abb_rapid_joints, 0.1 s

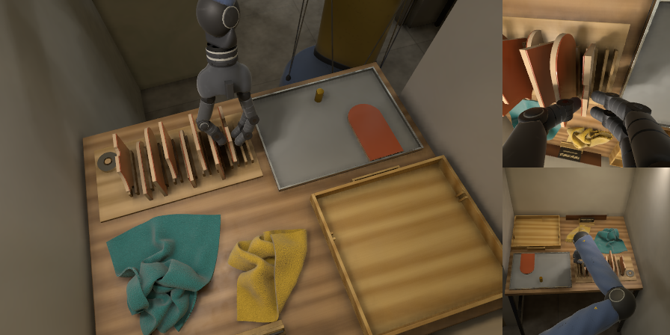R joints 109 24 -111 96 -58 1 25, 895 7 93, 33 20 -92, -73 67 -12, 15, tips 0 -20 176, 15 18 178, -15 18 178. Torso joints 532. Base. Camera 1184 265 711, -36 -25 -90, -52 85 -3
MoveAbsJ [109.4,23.6,-111.0,95.8,-58.3,0.9,24.6], vmax, fine, tool0;
g_MoveTo 15.0;
Set_thumb [0.0,-19.6,176.4];
Set_index [15.2,17.8,177.9];
Set_middle [-15.2,18.2,178.2];
Set_torso [531.7];
Set_base [0.0,0.0,0.0];

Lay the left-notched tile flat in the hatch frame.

g_MoveTo 7.1;
Set_thumb [0.0,-15.6,176.4];
Set_index [15.2,13.2,177.9];
Set_middle [-15.2,13.2,178.2];
